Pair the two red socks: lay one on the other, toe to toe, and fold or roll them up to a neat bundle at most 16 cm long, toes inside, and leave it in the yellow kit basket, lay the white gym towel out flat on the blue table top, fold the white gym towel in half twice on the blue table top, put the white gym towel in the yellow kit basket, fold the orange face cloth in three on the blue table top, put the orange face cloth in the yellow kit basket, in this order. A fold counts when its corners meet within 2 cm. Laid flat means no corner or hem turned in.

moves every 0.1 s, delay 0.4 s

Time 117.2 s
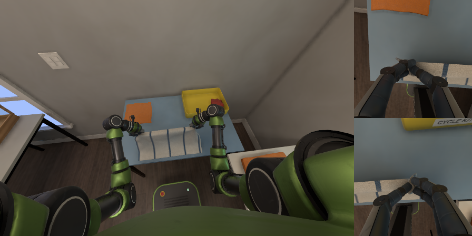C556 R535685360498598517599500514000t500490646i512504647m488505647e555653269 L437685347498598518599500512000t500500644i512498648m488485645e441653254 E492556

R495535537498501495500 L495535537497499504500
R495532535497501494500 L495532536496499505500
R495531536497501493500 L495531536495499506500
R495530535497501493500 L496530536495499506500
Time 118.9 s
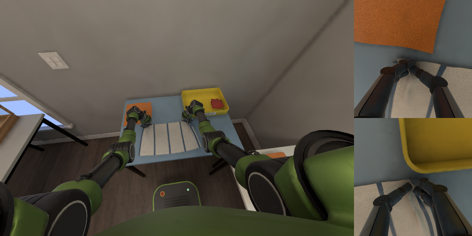C556 R526722393510599510599488512000t500490646i512504647m488505647e548636307 L438722381488599507599511514000t500500644i512498648m488484645e438636294 E492556

R511500500t500472500i500526500m500529500 L489499497t500531501i500476500m500485501
R511500500t500478499i500514499m500517499 L490500497t500524499i500482499
R511501500t500483499m500507500 L490501497t500519499
R510501500t500488499m500501500 L490501497t500514499
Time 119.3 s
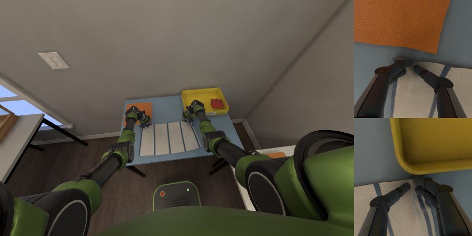C556 R529722393510599510599489512028t500477645i512522647m488521647e549636308 L435722381488599507599510514025t500519645i512482647m488472646e437636294 E492556

R510501500t500492500m500499500 L490501497
R511500500t500496501 L490501497500500501500t500505500
R511500500t500500501 L490501497t500501501
R511501500t500505501 L490501497t500497501
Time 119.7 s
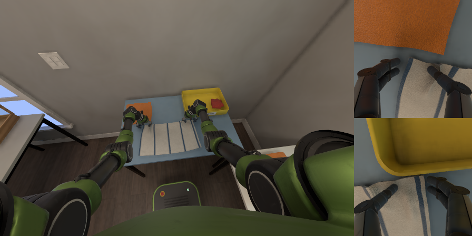C556 R532722394510599510599489512061t500458644i512536646m488537647e550636308 L431722381489599507599510514058t500540644i512465646m488464647e435635294 E492556

R508501500t500508501 L492501497t500493501
Rt500510501 Lt500490501
Rt500511501 Lt500489501
Rt500511501 Lt500490501
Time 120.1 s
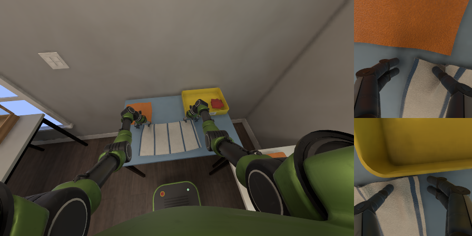C556 R536722394509599510599489512068t500451644i512536646m488536647e552636309 L428722380489599508599510513068t500549644i512464646m488464647e433635294 E492556

Rt500509500 Lt500491501
Rt500508500 Lt500492500
hold
Rt500505500 Lt500495500
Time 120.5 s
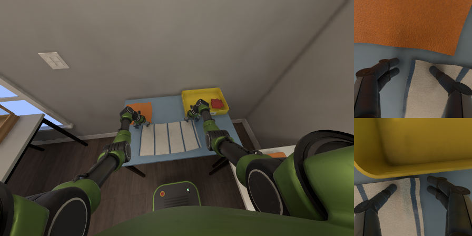C556 R537722394509599510599490512061t500458645i512536646m488536647e553636309 L427722380489599508599510513061t500542645i512464646m488464647e433635294 E492556

hold
R502500499t500503500 L500501498
R501490499 L500491498t500498500
R501477499t500502500 L500477498t500499500
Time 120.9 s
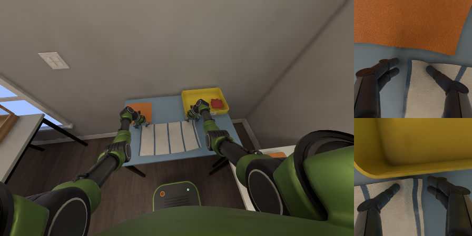C556 R537722394509599510599489512054t500465646i512536646m488536647e553636309 L427722380489599508599510513054t500535646i512464646m488464647e433635294 E492556

R500465499t500501500 L500465499
R500461498t500497500 L500461498t500503500
R500470498 L500470498
R500483498t500497500 Lt500503500
Rt500498500
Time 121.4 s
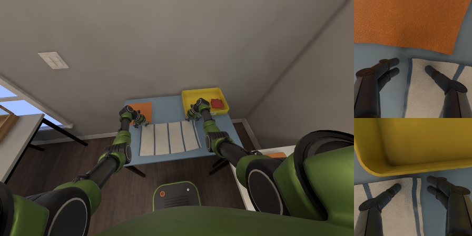C556 R537716394510599510599489512052t500467646i512536646m488536647e553638305 L427716379488599507598511514052t500534646i512464646m488464647e434637290 E492556

hold
hold
hold
hold
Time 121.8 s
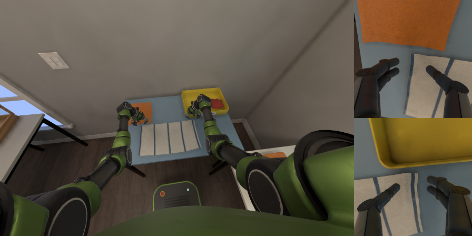C556 R537708394510599510599489512055t500464646i512536646m488536647e553639304 L427709379488599507598511514055t500536646i512464646m488464647e434639289 E492556

hold
hold
hold
R493500488499500500500t500505500i500495500m500495500 L510500500t500495500i500505500m500505500
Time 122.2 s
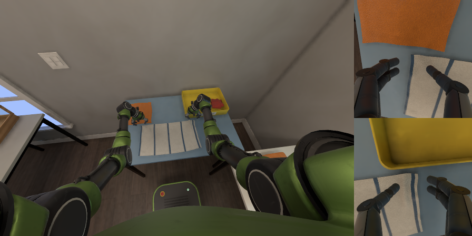C556 R537708394510599510599488512056t500463646i512536646m488536647e553639304 L427709379488599507598511514055t500537646i512464646m488464647e434638289 E492556

R484501475499501501500 L521501501501500499500
R473502459498501501500t500505500m500495500 L535502501502500499500t500495500m500505500
R466503449498501502500i500499500m500499500 L543502502502501499500i500501500m500502500
R461504443498500502500t500506498i500496499m500495499 L549502502503501499500t500493498i500505499m500505499
R459505440497500503500t500503500i500498500m500498500 L551503502t500499500i500502500m500501500
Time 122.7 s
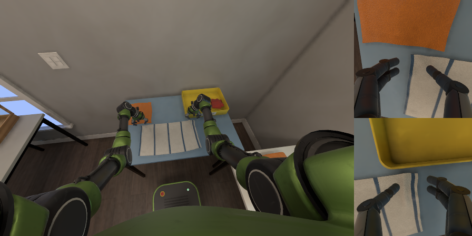C556 R537708393510599510599489512055t500464646i512536646m488536647e553639303 L427709379488599507598511514054t500536646i512464646m488465647e434638289 E492556

R459505440497500503500t500499500 L552504502503501498500
R459504439497501503500 L552504503503501498500
R459504439497501503500t500498500 L552504503503501498500
R458504439 L552504503503501498500t500501500
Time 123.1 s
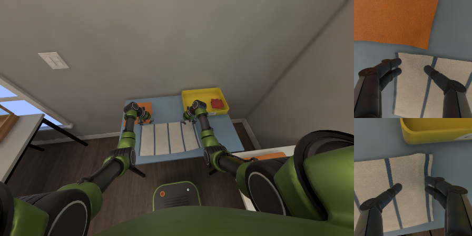C556 R526709378509599508599490511045t500469645i512532646m488531647e550647290 L441710381489599509599510513044t500530645i512469646m488469646e439640288 E492556

R458505439497500503500 L552504503
R459505440497500503500 L551504503503500498500
R463506446497501503500 L547505503503500498500
R469508453497501502500 L540508502
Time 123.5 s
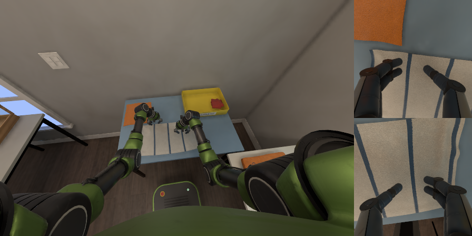C556 R511711357506600505599494511044t500469645i512530646m488530647e549652273 L459711382491599512599508512043t500530646i512470646m488470647e446641287 E492556

R478514467 L528513501502501499500
R486520480 L517519500
R494524490 L508523500
R498524495500500501500 L503524499
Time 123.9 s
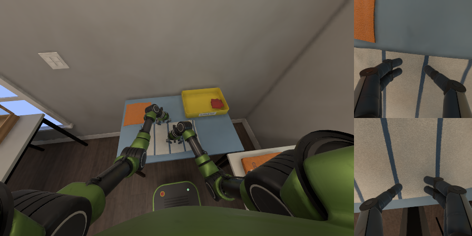C556 R497713337503600502599497511044t500469645i512530646m488530647e551654260 L476713383492599515599506512044t500531646i512470646m488470647e452640289 E492556

R500517498 L501516499
R500509499 L500508498
hold
Lm500501500
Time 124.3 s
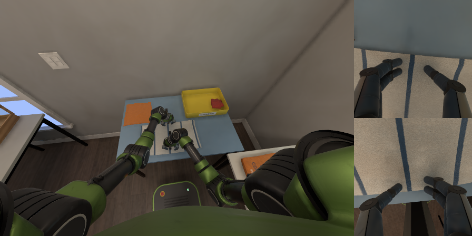C556 R491719329502600500599498510044t500469645i512530646m488530647e552655257 L484719384493598517599505512044t500531646i512470646m488470647e455637291 E492556

hold
Rt500499501
Rt500504500i500495500m500495500 Lt500496500i500505500m500505500
L499503498
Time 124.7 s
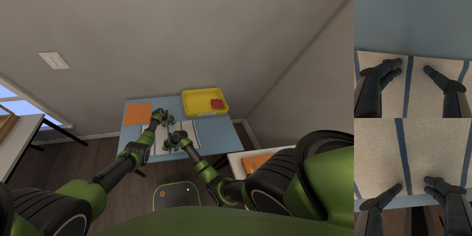C556 R490723329502600500599498510044t500469645i512531646m488530646e552655258 L484723385494598517599504512044t500530645i512470646m488469646e455636294 E492556

Rt500504500 Lt500495500
Rt500504500i500495500m500495500 Lt500495500i500504500
Rt500504500 Lt500495500i500504500m500505500
Rt500505500i500495500m500495500 Lt500495500i500504500m500500501
Ri500495500m500495500 Lt500495500i500504500
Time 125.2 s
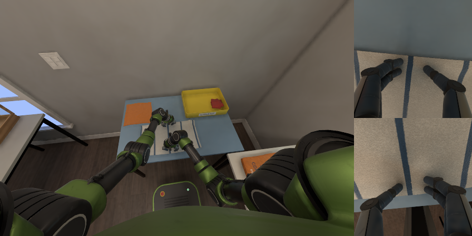C556 R490723329502600500599498510042t500471645i512529646m488530646e552655258 L484723385494598517599504512041t500529645i512473646m488470646e455636294 E492556

Rt500505500i500495500 Lt500495500i500504500
Rt500505500i500495500m500495500 Lt500495500i500504500
R500503499t500505500i500495500m500501500 Lt500495500i500504500
Rt500505500i500494500m500501500 Lt500495500i500504500
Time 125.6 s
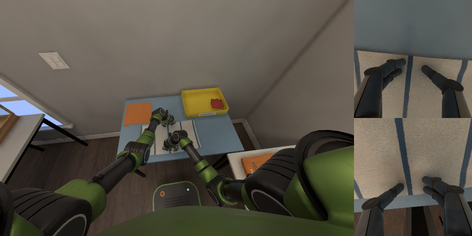C556 R490723329502600500599498510036t500474645i512526647m488528647e552655258 L484722385494598517599504512034t500525645i512478646m488470647e455636294 E492556

Rt500505500 Lt500495500i500504500m500501500
R501503499t500505500i500494500 Lt500495500i500504500
Rt500506500i500498499 Lt500494500i500504500
Rt500506500 Lt500494500i500504500
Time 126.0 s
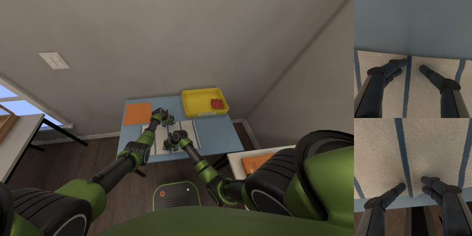C556 R490723329502600500599498510031t500477646i512524647m488526647e551655258 L484722385493598517599505512028t500521646i512482646m488470647e455636294 E492556

Rt500506499i500499499 Lt500494500i500504500
Rt500504500 Lt500494499i500504500
Rt500505498i500495499m500496500 Lt500494499i500504500
Rt500509496i500491498m500492499 Lt500494499i500505500
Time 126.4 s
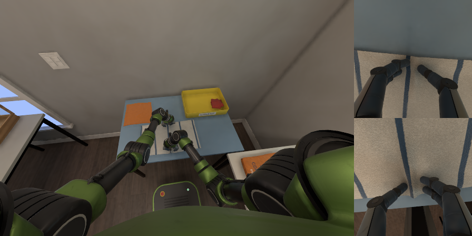C556 R490723329501600500599499510026t500482646i512523647m488527646e551655258 L484722385493598517599505512021t500516646i512487646m488470647e455636294 E492556

Rt500513494i500488497m500489498 Lt500495500i500505500
Lt500495500i500505500
Ri500492498m500492498 L499503498t500497500i500506500
Rt500504499 Lt500500499i500507499
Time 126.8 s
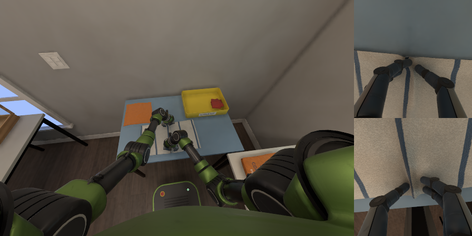C556 R490723329501600500599499510023t500485646i512523647m488527646e552655258 L484723385493598517599505512014t500511646i512491646m488470646e456636294 E492556

Ri500494498 Lt500496498i500504498m500502500
Lt500491496i500508496m500506499
Rt500504499i500493498m500494499 Lt500486494i500511494m500509498
Lt500485493i500512494m500511498
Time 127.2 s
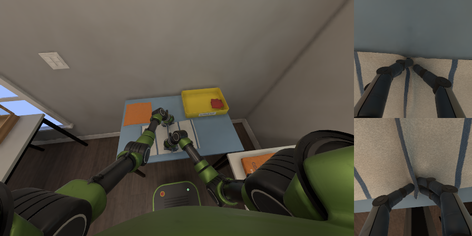C556 R490723329502600500599498510006t500495641i512515645m488520645e551655258 L484722385493598517599505512010t500509646i512493648m488470647e455636294 E492556

hold
Rt500505498m500493498 Lt500491495m500507499
Ri500492498 Lt500492496
hold
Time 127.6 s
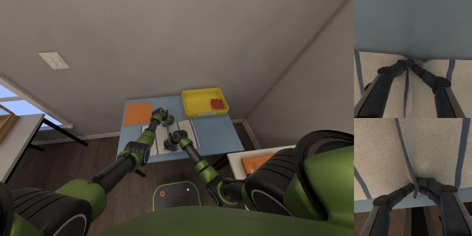C556 R491723329502600500599498510005t500495642i512515645m488520645e552655258 L484723385493598517599505512003t500504644i512495647m488473646e456636294 E492556

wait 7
L500501499
R500501499
L500500499
R500500499
hold
hold
Li500510496
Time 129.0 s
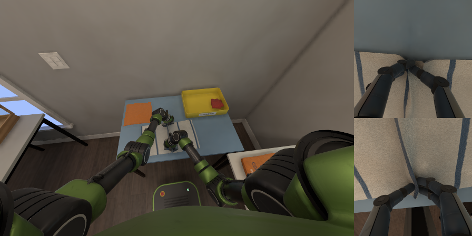C556 R491723329502600500599498510004t500496642i512515646m488518645e552655257 L484723384493598517599505511000t500501643i512496646m488476645e456636294 E492556

L500499498t500495497i500508496
L499497498t500506501i500497499m500502500
L499495498t500521503i500484500m500498501
L498493499t500526503i500482501m500495502
L497493499t500522502i500479501
L496494499
L496496498t500505500
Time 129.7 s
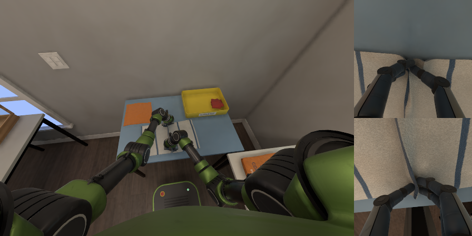C556 R491723328502600500599498510004t500496642i512515646m488518645e552655257 L484722384493598517599505512000t500504643i512495646m488477645e455636293 E492556

L496497498
L496498498
L497498499
hold
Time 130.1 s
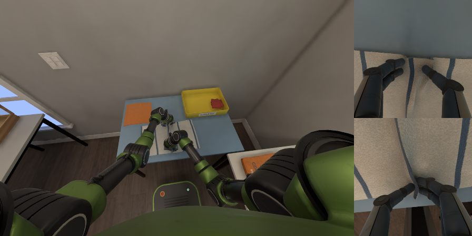C556 R491723328502600500599498510004t500496642i512515646m488518645e552655257 L483720384493598517599505512038t500528646i512473647m488473647e455637291 E492556

L498499499
hold
hold
hold
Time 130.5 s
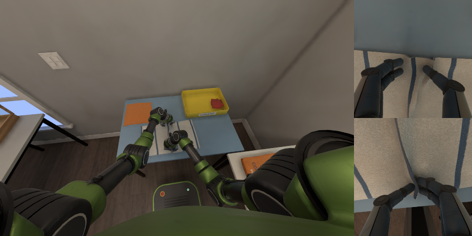C556 R491723328502600500599498510004t500496642i512515646m488518645e552655257 L482720384493598517599505512039t500529646i512472647m488473647e454638291 E492556

L506490499501499500500t500502500i500498500m500498500
L515482500502499499500
L532483501503499500500t500502500m500498500
L546492502503499500500
L550502503503499501500
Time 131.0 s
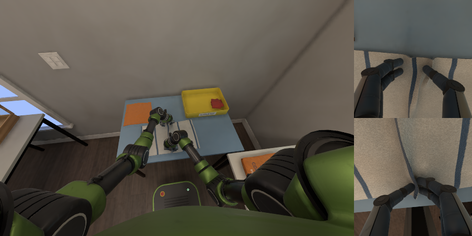C556 R491723328502600500599498510004t500496642i512515646m488518645e552655257 L481720384493598517599505512039t500529646i512472647m488473647e454638291 E492556

L544510502503499500500
L531517501504499500500
L520522500505499499500
L517518501
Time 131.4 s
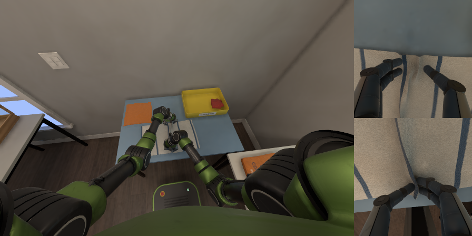C556 R491723328502600500599498510004t500496642i512515646m488518645e552655257 L490715384493598519599504513043t500531646i512470647m488471647e458638290 E492556

L518509501503499499500
L518494501501500499500m500501500
L511485499499500499500
L492479498496501499500m500505499
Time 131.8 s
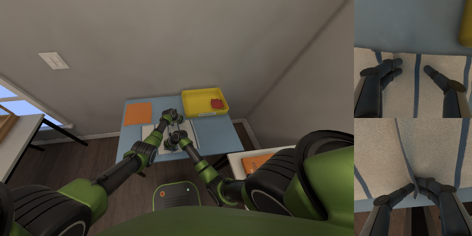C556 R490723328502600500599498510003t500496642i512515646m488518645e551655257 L503720385493597523599504514043t500531646i512470647m488470647e464634293 E492556

Rm500495499 L471478494492501499500m500502500
Rt500505498 L451486491489502499500
Rm500495499 L442493489488502498500
L445499490489501498500
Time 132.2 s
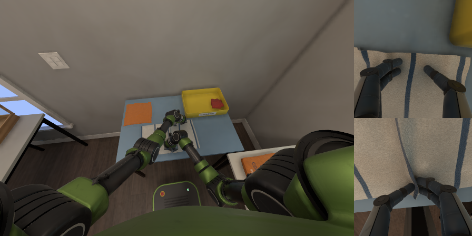C556 R490723328502600500599498510003t500496642i512515646m488517645e551655257 L508720386493597524599503515044t500531646i512470647m488469647e466633294 E492556

Ri500492497 L456501492490501499500
Rt500506498 L473500495
hold
Rm500494498 L497499498499500500500
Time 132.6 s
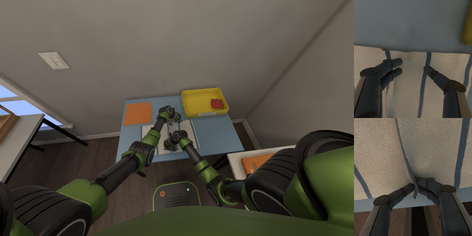C556 R491723328502600500599498510003t500495642i512515646m488517645e552655257 L493715383495599513599503512043t500531646i512470647m488470647e457636293 E492556

hold
hold
hold
L498507499t500499500i500501500m500501500
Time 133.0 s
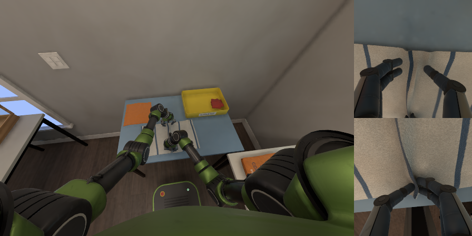C556 R491723328502600500599498510003t500496642i512515646m488517645e552655257 L484716381496600506599503511043t500531646i512470647m488470647e455635294 E492556

L496515498
L495521498
L495521498
L497514498
hold
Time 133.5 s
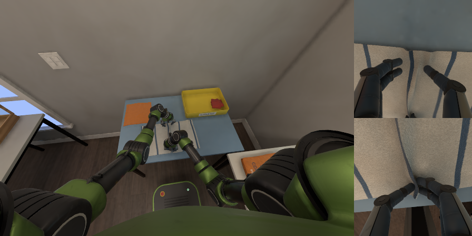C556 R490723328502600500599498510003t500496642i512515646m488517645e552655257 L484717381496600505599503512043t500531646i512470647m488471647e455635294 E492556

hold
hold
L499504498t500496500i500504500m500505500
Lt500495500i500505500
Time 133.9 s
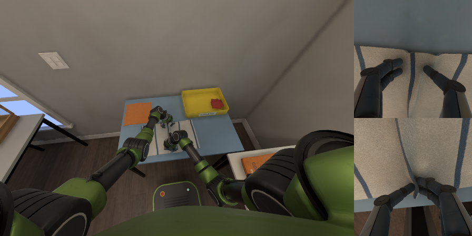C556 R490723329502600500599498510003t500496642i512515646m488517645e552655257 L482723382497600506599503512042t500530645i512471647m488471647e454633298 E492556

hold
Lt500501500i500505500m500506500
Li500505500
Li500505500m500506500
Li500505500m500506500
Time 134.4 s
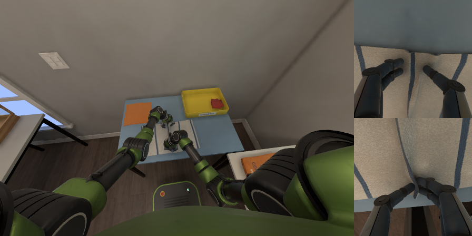C556 R490723329502600500599498510003t500496642i512515646m488517645e552655258 L482723382497600506599503512038t500529645i512474647m488473647e454633298 E492556

Li500505500m500506500
L500504498i500506500m500506500
Li500506499m500501499
Li500506499
Li500506499
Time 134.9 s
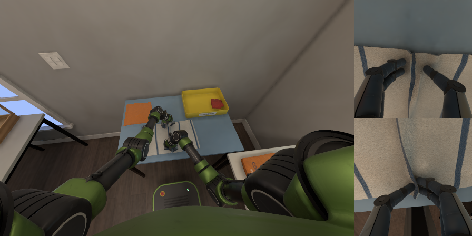C556 R491723329502600500599498510003t500496642i512515646m488517645e552655258 L482723382496600506599503512035t500530645i512479647m488476647e455633298 E492556

Li500505500
Li500505500m500500501
Li500505500
Li500506500
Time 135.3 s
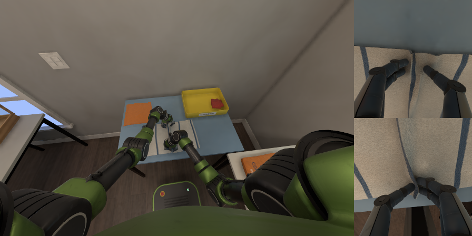C556 R490723329502600500599498510003t500496642i512515646m488517645e552655258 L482723382496600506599503511032t500530645i512484647m488477647e455633298 E492556

Li500506500
Li500507500m500499500
Li500503499m500501500
Lt500495499i500507497m500505499
Lt500490498i500510495m500508498
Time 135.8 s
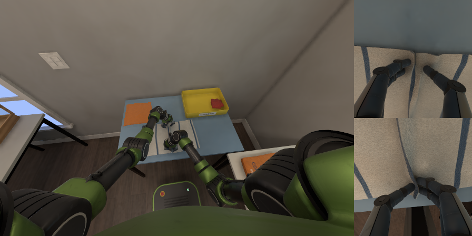C556 R490723329502600500599498510003t500496642i512515646m488517645e552655258 L482723382497600506599503512030t500530645i512488648m488477647e454633298 E492556

Lt500486497i500512495m500510497
Lm500508498
Lt500491498i500507498m500507499
Lt500493499i500507498m500505499
Li500508498m500505500
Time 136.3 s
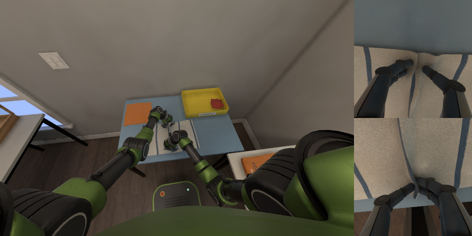C556 R490723329502600500599498510003t500496642i512515646m488517645e552655257 L482723382497600506599503512020t500526644i512494645m488482645e454633298 E492556

Lt500493498m500504499
Lt500493498i500509497m500504499
Lm500504499
Lt500493498
